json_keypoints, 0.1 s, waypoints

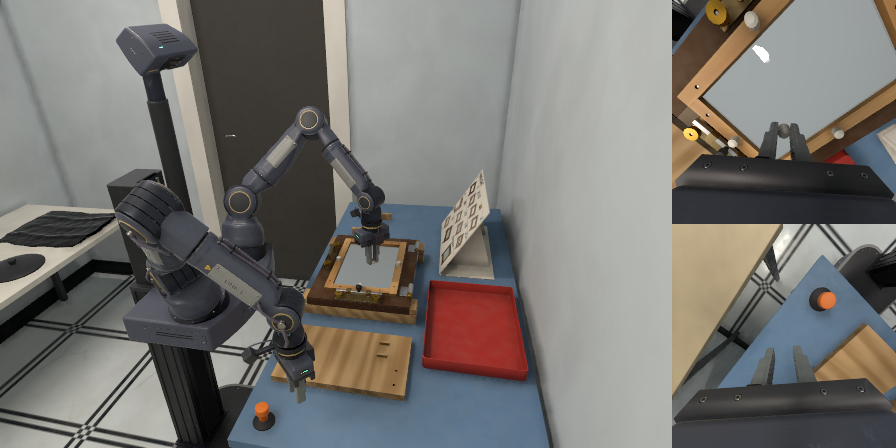R 413 -360 153, 0 0 -100, -70 72 0, 26. L 482 244 133, 0 0 -100, 71 70 0, 16. Base. Camera 699 -1006 907, -23 86 -45, 97 23 -5
{"right": {"points": [412.9, -359.9, 272.7, 428.9, -376.0, 152.6, 396.9, -343.1, 152.8]}, "left": {"points": [481.5, 244.6, 253.1, 494.5, 257.1, 133.1, 469.0, 231.8, 133.1]}, "base": [0.0, 0.0, 0.000]}

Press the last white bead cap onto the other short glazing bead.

{"right": {"points": [412.8, -360.0, 271.9, 428.8, -376.3, 151.9, 396.5, -343.7, 151.9]}, "left": {"points": [469.9, 345.8, 253.2, 479.6, 356.1, 133.3, 460.8, 337.4, 133.1]}, "base": [-0.1, 0.2, 0.000]}
